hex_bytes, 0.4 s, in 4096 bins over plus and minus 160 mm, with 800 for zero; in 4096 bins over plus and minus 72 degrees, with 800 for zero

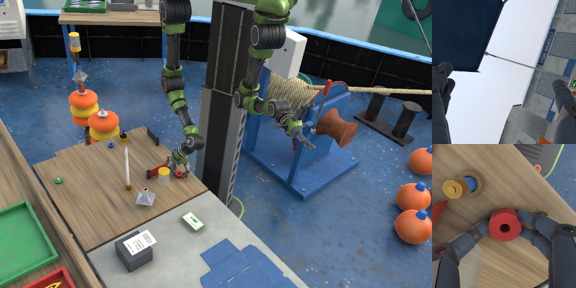R -59 1360 1416, 0 100 0, 100 0 -9, 33, tips 0 -26 145, 12 25 146, -12 24 146. L 412 747 1068, 25 -58 -77, 18 81 -56, 126, tips 0 75 145, 12 -74 147, -12 -74 147. Base. Camera 2178, 6 63 78, 100 -10 0

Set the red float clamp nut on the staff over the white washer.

8287B95F1800802882DAF80080D8008007F080A8007E67FE800800800800800800000800800800800800800800800800800800800
